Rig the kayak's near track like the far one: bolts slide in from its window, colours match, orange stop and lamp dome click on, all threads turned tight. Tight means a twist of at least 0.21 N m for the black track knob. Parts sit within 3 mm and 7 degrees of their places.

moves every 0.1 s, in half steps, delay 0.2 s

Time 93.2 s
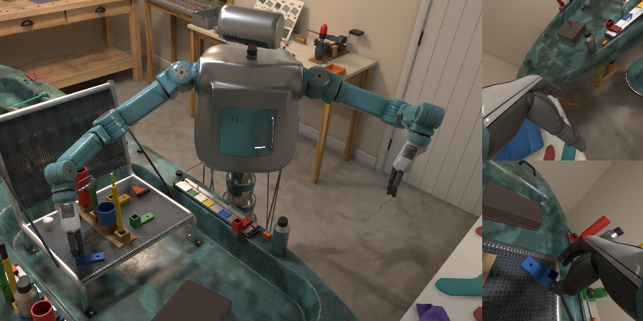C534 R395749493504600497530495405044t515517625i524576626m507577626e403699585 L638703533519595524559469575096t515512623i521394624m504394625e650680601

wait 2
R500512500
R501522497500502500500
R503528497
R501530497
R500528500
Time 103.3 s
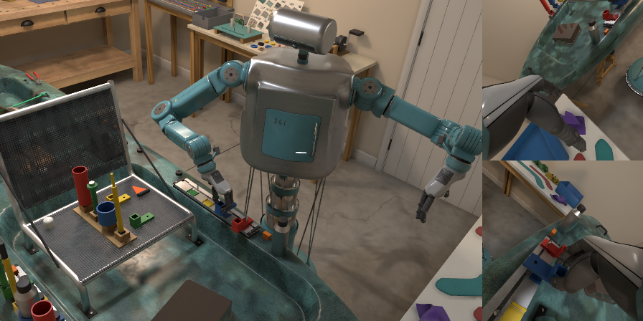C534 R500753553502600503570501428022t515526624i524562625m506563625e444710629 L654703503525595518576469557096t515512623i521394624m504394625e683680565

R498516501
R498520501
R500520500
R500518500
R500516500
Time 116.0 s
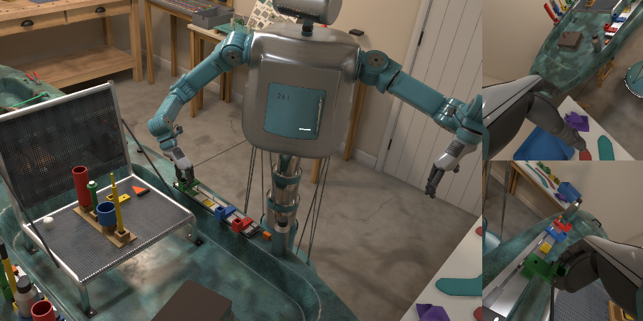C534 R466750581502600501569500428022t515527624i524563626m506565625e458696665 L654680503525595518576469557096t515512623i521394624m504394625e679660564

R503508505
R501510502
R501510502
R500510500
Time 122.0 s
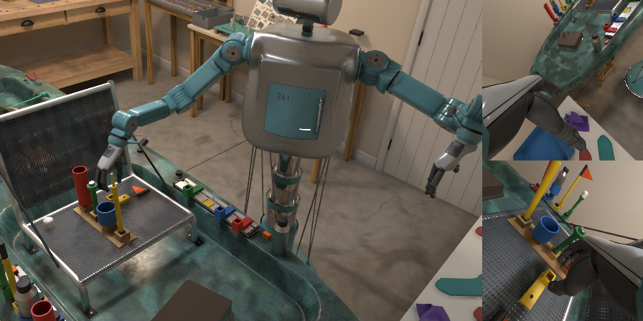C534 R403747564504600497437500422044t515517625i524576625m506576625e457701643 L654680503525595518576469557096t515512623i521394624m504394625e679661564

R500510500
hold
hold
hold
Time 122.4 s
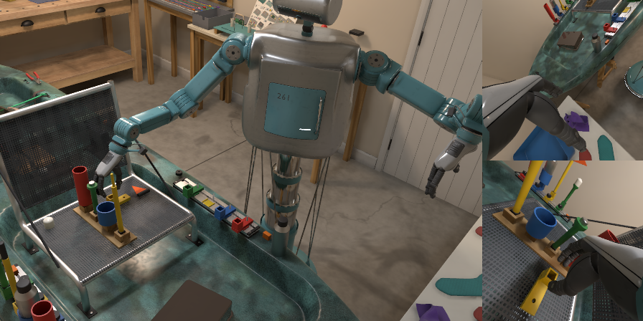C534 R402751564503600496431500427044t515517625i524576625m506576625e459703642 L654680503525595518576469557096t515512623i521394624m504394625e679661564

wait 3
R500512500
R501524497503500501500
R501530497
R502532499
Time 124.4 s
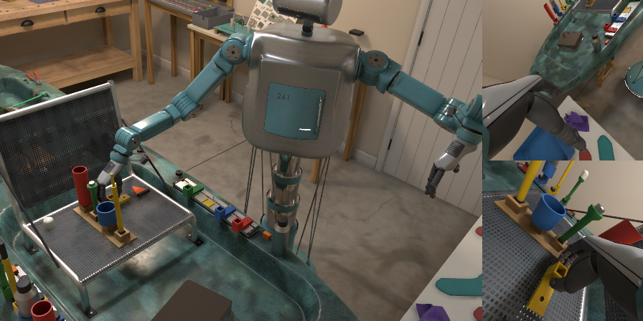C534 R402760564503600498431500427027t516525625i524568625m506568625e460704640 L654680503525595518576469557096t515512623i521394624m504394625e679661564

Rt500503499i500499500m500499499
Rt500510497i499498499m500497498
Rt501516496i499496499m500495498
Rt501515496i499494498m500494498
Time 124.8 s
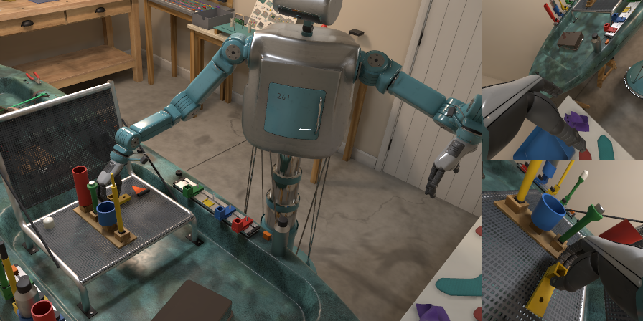C534 R402760564503600498431500427024t515526625i524566626m506566625e460704640 L654680503525595518576469557096t515512623i521394624m504394625e679661564

R500498500i499493498m500493497
R500486500t501514496i499492498m500492497
R498472501
R498464501
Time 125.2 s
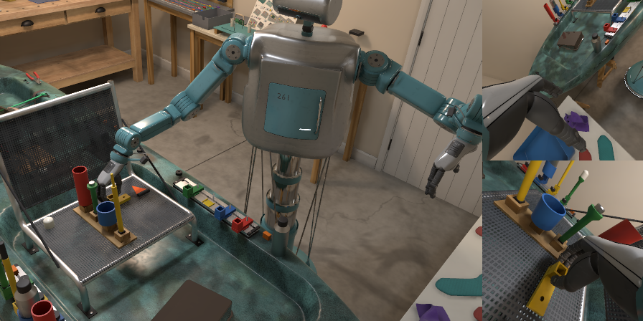C534 R402759564503600498431500427022t516528624i524566625m507566625e460704640 L654680503525595518576469557096t515512623i521394624m504394625e679661564

R500466500
R500480500
hold
hold
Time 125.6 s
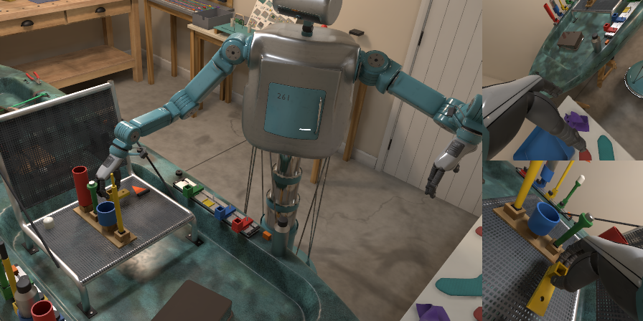C534 R402753564503600497431500427022t515528624i524566625m507566625e459703641 L654680503525595518576469557096t515512623i521394624m504394625e679661564

R503482501
R512464499
R534450501e510506515
R560444500501500502500
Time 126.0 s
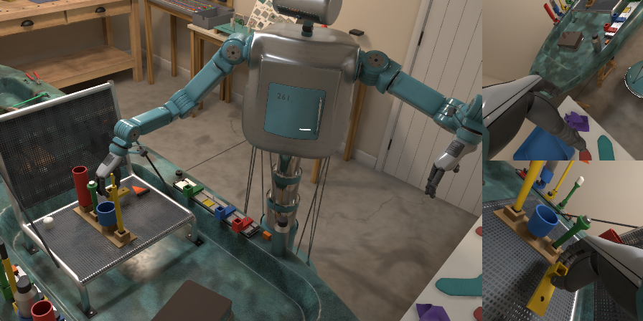C534 R403750564503600497431500427022t515528624i524566625m507566625e459702643 L654680503525595518576469557096t515512623i521394624m504394625e679661564

R584450498
R599464500
R607476500
R609484500501500502500
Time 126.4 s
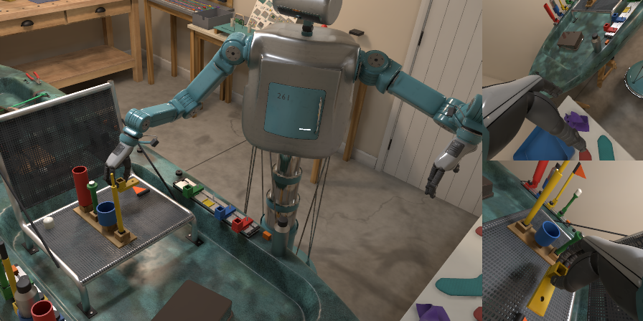C534 R417739564502600498431499427022t515528624i524566625m507566625e464706647 L654680503525595518576469557096t515512623i521394624m504394625e679660564

R611490499
R611496499
R611502499502500499500
R610508497
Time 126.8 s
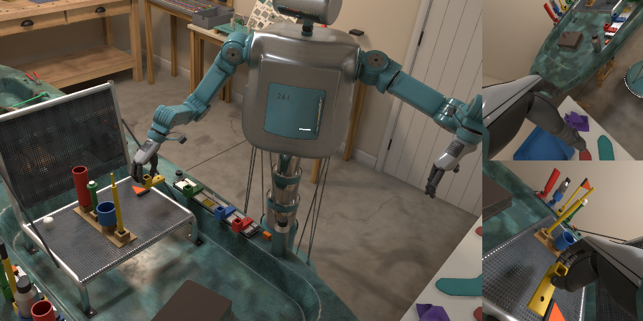C534 R440736564500600498431499427022t515528624i524566625m507566625e474711650 L654680503525595518576469557096t515512623i521394624m504394625e679660564

R608516499503500501500
R607526500
R594538499
R578548500
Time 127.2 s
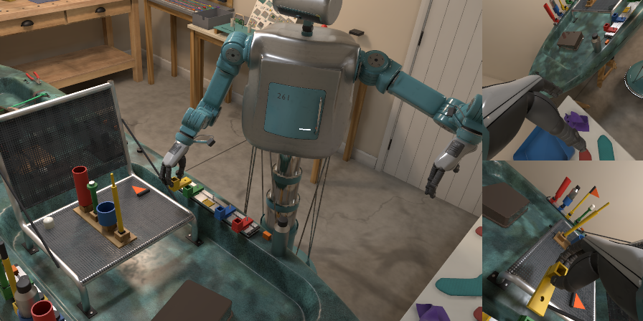C534 R464738563500600499431499428022t515528624i524566625m507566625e487716650 L654680503525595518576469557096t515512623i521394624m504394625e679660564

R549550500501500502500
R522540500
R507524500
hold
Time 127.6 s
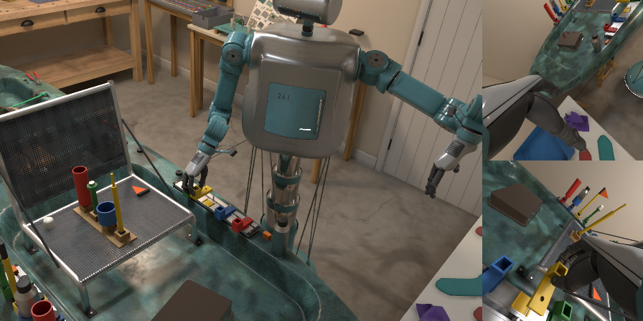C534 R478747563499600500431499428022t515528624i524566625m507566625e494717652 L654680503525595518576469557096t515512623i521394624m504394625e679660564

hold
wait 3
R499498498
hold
hold
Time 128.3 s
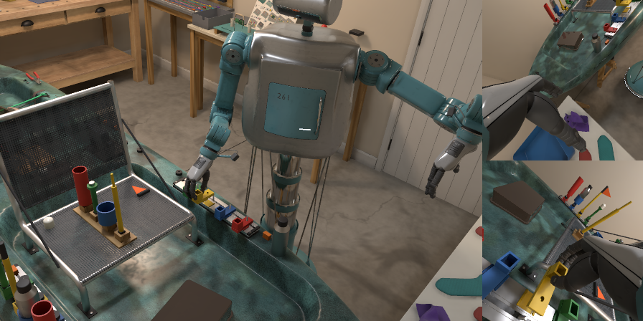C534 R478750563499600500431499428022t515528624i524566625m507566625e495717653 L654680503525595518576469557096t515512623i521394624m504394625e679660564

hold
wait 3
R511500512e496498515
R523502523497498499500e490494528
R524504525e494494531
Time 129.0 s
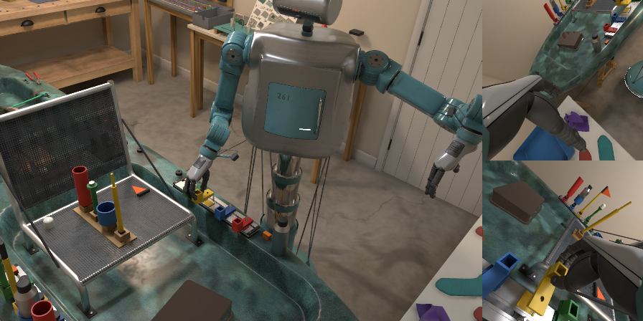C534 R479750564499600500431499428022t515528624i524566625m507566625e495717654 L654680503525595518576469557096t515512623i521394624m504394625e679660564

R517504518
R510506510
R505508504
R502510503
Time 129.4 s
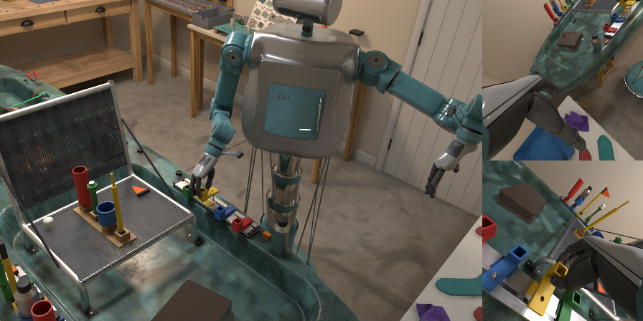C534 R483750568499600498432498427022t515528624i524566625m507566625e494716658 L654680503525595518576469557096t515512623i521394624m504394625e679661564

R501510502
R500510500
R500510500t502514496m499493498
hold
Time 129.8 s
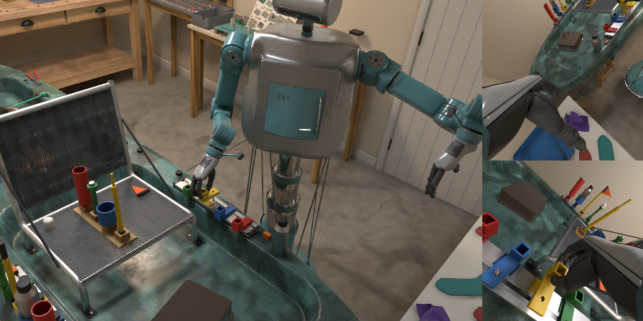C534 R483753568499600499432499427022t515529624i524566625m507566625e495716659 L654680503525595518576469557096t515512623i521394624m504394625e679661564

R500504500
hold
hold
R501502502
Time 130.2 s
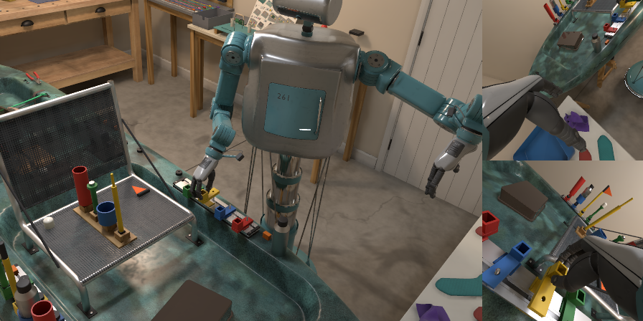C534 R483753568500600499432499427022t516530624i524567626m506567626e495716659 L654680503525595518576469557096t515512623i521394624m504394625e679661564

R502502503
R501502502
R497502499
R498500497
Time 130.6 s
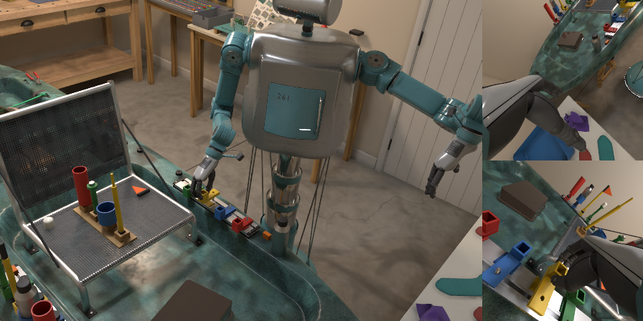C534 R483754569500600499432499427022t516529624i524567626m506566626e495716660 L654680503525595518576469557096t515512623i521394624m504394625e679661564

R499498496
hold
R503500501
hold
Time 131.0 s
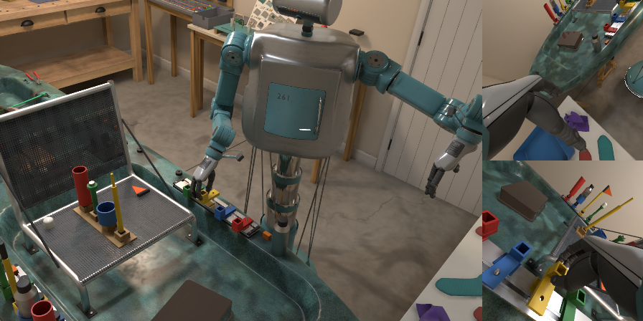C534 R483754568499600499432499427022t516529624i524566626m506566626e495716659 L654680503525595518576469557096t515512623i521394624m504394625e679661564

hold
R498500501t501512497i499491497m500492497
hold
hold
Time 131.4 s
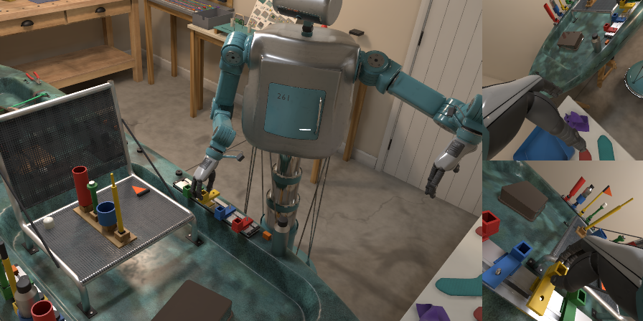C534 R484754568499600499432499427022t516529624i524566626m506566626e496716659 L654680503525595518576469557096t515512623i521394624m504394625e679661564

hold
R500508500499498503500
R503518501497496507500
R503522501
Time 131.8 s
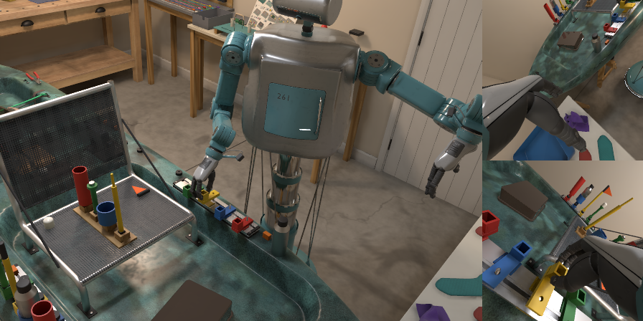C534 R483754568499600498432498427022t516528624i524565625m507565625e495716660 L654680503525595518576469557096t515512623i521394624m504394625e679661564

R500520500
R500518500
R500514500
R501508502
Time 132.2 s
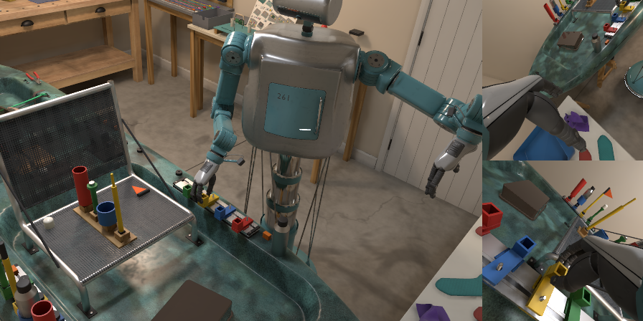C534 R483759568496600497433496426022t516528624i524565625m507565625e496716661 L654680503525595518576469557096t515512623i521394624m504394625e679661564

R501504502
hold
hold
hold
Li501500500
Li502500500m501500500
Li502500500m502500500
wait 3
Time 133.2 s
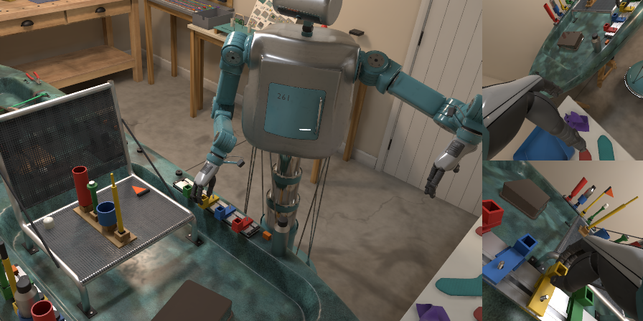C534 R484759568497600497433496426022t516528624i524565625m507565625e496716661 L654680503525595518576469557096t515512623i523394624m506394625e679661564

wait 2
Rt500507498i500497499m500496499 L488494508t500495501i501509501m500506500e505494504
R500500500t501500500i500499500m500499500 L474492515t500490501i501514501m500511500e508492509
R501488502t500499500i500501500m500501500 L452502528t500488501i500513500m500512500e510496510
R501472502500498500500t500499500i500502500m500502500 L431516538t500487500i500511500m500512500
R500458500500494500500t500499500i500502500m500502500 L420526545t500488500i500512500m500512500
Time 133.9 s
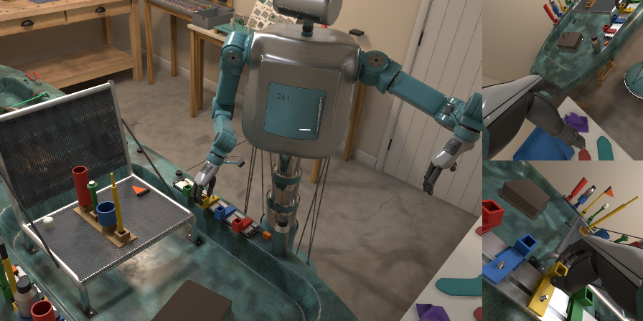C534 R484759568497600498433496426024t516527624i524566625m507566626e496716661 L650679505525595518576469557085t515504624i524406625m506402625e681660566

R496448501502490499500t500498500i500503500m500503500 L414532547499500503500t500488500i500512500m500512500
R486442500505482497500t499492500i500508500m500508500 L412538546499498503500t500488500i500512500m500512500
R474438501508472494500t499492500m500508500e429486488 L413540543499498503500t500489500i500512500m500512500
R464436500508466494500e412478485 L412540541t500490500i500505500m500512500
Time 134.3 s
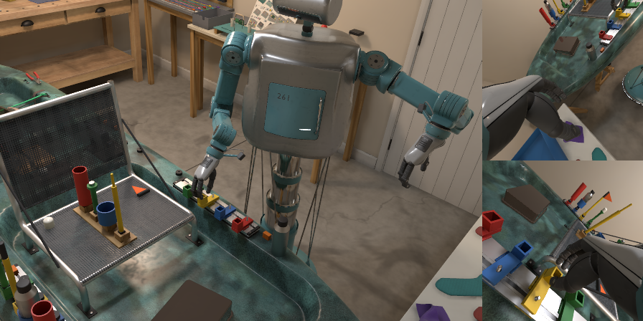C534 R484751569497600498436496423028t516525625i524568625m507568626e494715661 L635684513525595518576470557059t515491624i524419625m506416625e681663567

R455436502508466494500 L411542539499498503500t500491500i500505500m501505500
R448436502508466494500i499501500 L411544539498498504500t500497500m501504500
R443438502509466496500 L412544538t500497500
R439442503511466498500 L413546536498500504500t500492498i499505499m500506499
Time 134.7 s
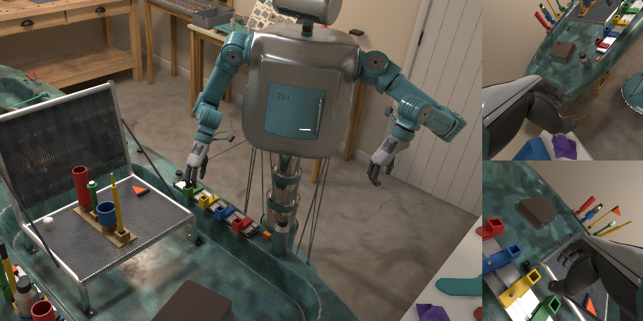C534 R475736569501600504458504409043t515518625i524576625m507576626e473709657 L613694523523596517576471559033t515477625i524430625m506429625e674672564

R436444503511468498500 L413548533498498504500t500498500i499500500m500501500
R436446503509466496500 L412550531498498504500i500499500
R436450503509466496500 L414552530498498504500
R436452503511466498500 L413552528498498504500
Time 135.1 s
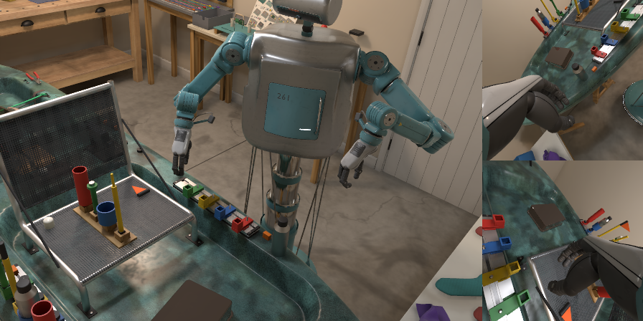C534 R463725570501599511479511403044t515517625i523576625m507576626e460702655 L597703530521596516576474559024t515472624i523434625m507433625e667679561

R436454503512468499500 L413554526496498505500
R439458503510468500500 L414556520495496506500
R445462504510466500500 L415560517495496506500
R449470503511466502500 L418562515495496506500
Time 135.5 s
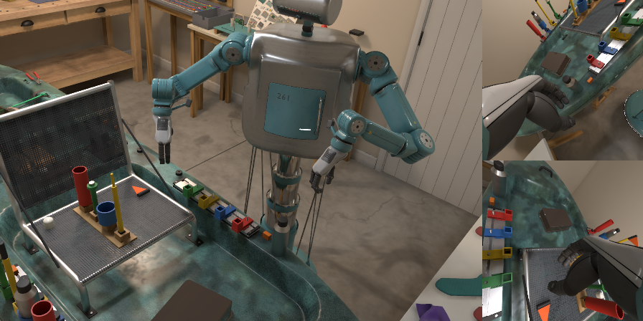C534 R447713571498598519507519402044t515517625i523576625m507576626e446688650 L575716537518597514576477561028t515475624i524432625m507432625e650691559

R455476502511466502500 L419564509495496506500e439546525
R464486500508468502500 L423570504493494507500
R474494501507472503500 L427574499492494510500
R488500501505480504500 L433580495491494511500
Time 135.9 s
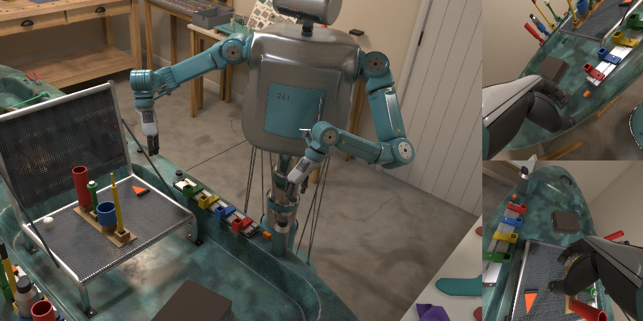C534 R437706572491596525531527409044t515517625i523576625m507576626e439679645 L557730539513599511574483565028t515475624i524432625m507432625e636700563

R496504501504486502500 L444584490488494511500
L459586487488492511500
L473582485491492511500
L486566490491494508500
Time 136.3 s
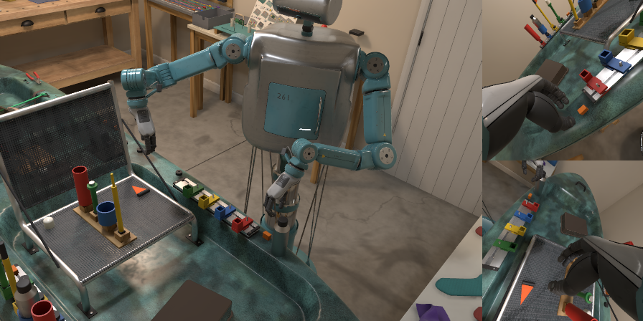C534 R434706572486595527542530415044t515517625i523576625m507576626e438677644 L544745538507600506572491569028t515475624i524432625m507432625e629705568

L498546494495496506500
L501524497
L503508498498498501500
L502500499
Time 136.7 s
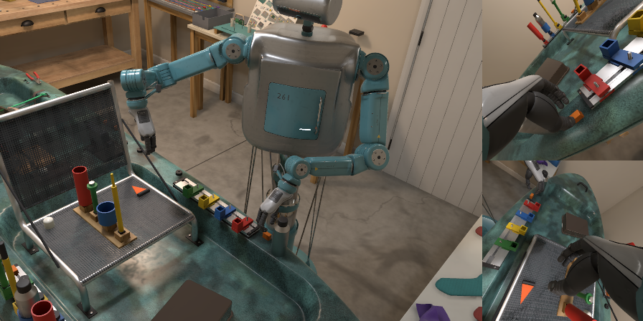C534 R434707572486595527543530415044t515517625i523576625m507576626e438677644 L540759536501600500569499572028t515475624i524432625m507432625e627709574

hold
hold
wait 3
L499510498
L499520498
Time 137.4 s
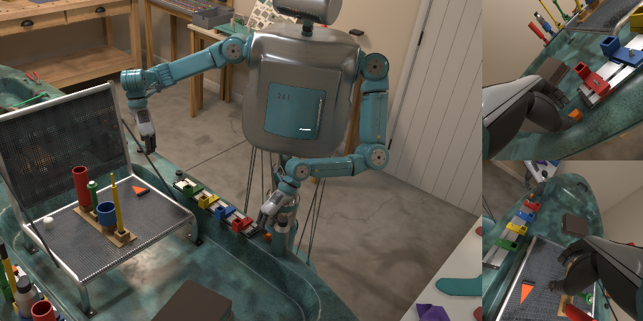C534 R434707572486595527543530415044t515517625i523576625m507576626e438677644 L540760536500600499569500573028t515475624i524432625m507432625e627709575

L499524498
L500524500
L500524500
L500520500
